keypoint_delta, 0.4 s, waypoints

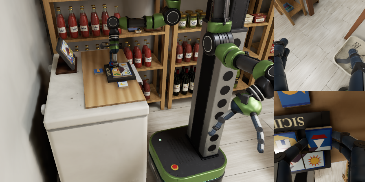R -149 639 1339, -9 99 10, -22 -12 97, 48, tips 0 -32 145, 12 33 147, -12 33 147. L 301 524 545, -38 67 -63, -78 13 61, 126, tips 0 75 145, 12 -74 147, -12 -74 147. Base. Camera 1536, 0 53 85, 100 1 0

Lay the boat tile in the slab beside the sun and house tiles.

R496501499509500516515504487t500516496i500485497m500486497 B500500500
